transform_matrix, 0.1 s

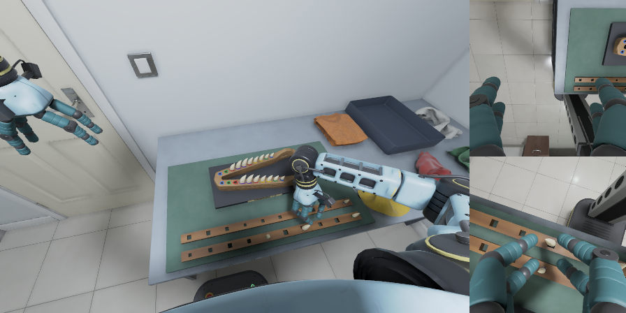R 281 -309 116, -45 -17 -87, -34 94 -1, 23, tips 19 -20 131, 19 19 131, -19 20 131, -19 -20 131. L 469 301 430, 0 0 -100, 0 -100 0, 112, tips 19 66 131, 19 -66 131, -19 -66 131, -19 66 131. Base. Head -12 52. Camera 127 -15 712, 60 -13 -79, -21 -98 0
right matrix: -0.822 -0.344 -0.455 0.281 -0.297 0.939 -0.174 -0.309 0.487 -0.008 -0.874 0.116; gripper: 0.023; thumb: 0.019 -0.020 0.131; index: 0.019 0.019 0.131; middle: -0.019 0.020 0.131; ring: -0.019 -0.020 0.131
left matrix: 1.000 0.000 -0.003 0.469 0.000 -1.000 0.001 0.301 -0.003 -0.001 -1.000 0.430; gripper: 0.112; thumb: 0.019 0.066 0.131; index: 0.019 -0.066 0.131; middle: -0.019 -0.066 0.131; ring: -0.019 0.066 0.131
base: 0.000 0.000 0.000
head: -0.210 0.907

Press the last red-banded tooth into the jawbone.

right matrix: -0.646 -0.743 -0.177 0.277 -0.717 0.670 -0.192 -0.299 0.261 0.003 -0.965 0.121; index: 0.019 0.020 0.131; middle: -0.019 0.019 0.131; ring: -0.019 -0.020 0.132
left matrix: 1.000 0.000 -0.001 0.469 0.000 -1.000 0.000 0.301 -0.001 0.000 -1.000 0.430
